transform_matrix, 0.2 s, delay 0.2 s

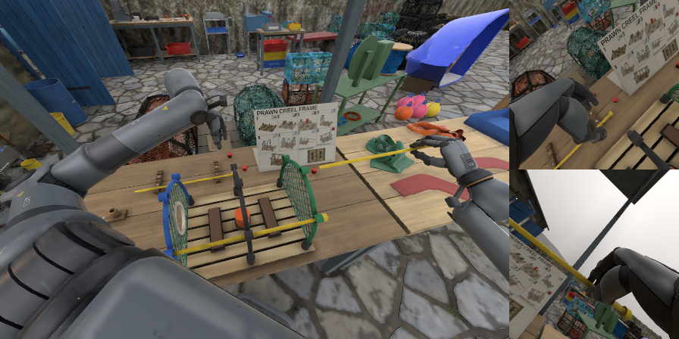R 732 -274 290, 68 55 -49, 34 35 87, 4, tips 17 35 124, 24 56 124, 6 55 125, -13 54 121. L 512 343 279, -11 -23 -97, -90 -38 19, 47, tips 17 -15 124, 26 -78 125, 6 -78 125, -15 -79 121. Base. Camera 123 33 657, 61 28 -74, 42 -91 0
right matrix: -0.648 0.341 0.681 0.732 0.760 0.350 0.548 -0.274 -0.052 0.873 -0.486 0.290; gripper: 0.004; thumb: 0.017 0.035 0.124; index: 0.024 0.056 0.124; middle: 0.006 0.055 0.125; ring: -0.013 0.054 0.121
left matrix: 0.414 -0.903 -0.111 0.512 -0.896 -0.383 -0.226 0.343 0.161 0.193 -0.968 0.279; gripper: 0.047; thumb: 0.017 -0.015 0.124; index: 0.026 -0.078 0.125; middle: 0.006 -0.078 0.125; ring: -0.015 -0.079 0.121
base: 0.000 0.000 0.000

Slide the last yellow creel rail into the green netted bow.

right matrix: -0.646 0.345 0.681 0.731 0.762 0.349 0.546 -0.273 -0.049 0.872 -0.488 0.282; gripper: 0.000; thumb: 0.020 0.056 0.116; index: 0.023 0.047 0.120; middle: 0.006 0.049 0.122; ring: -0.013 0.050 0.119
left matrix: 0.507 -0.832 -0.226 0.494 -0.855 -0.451 -0.257 0.425 0.112 0.323 -0.940 0.219; index: 0.027 -0.078 0.125; ring: -0.016 -0.078 0.121
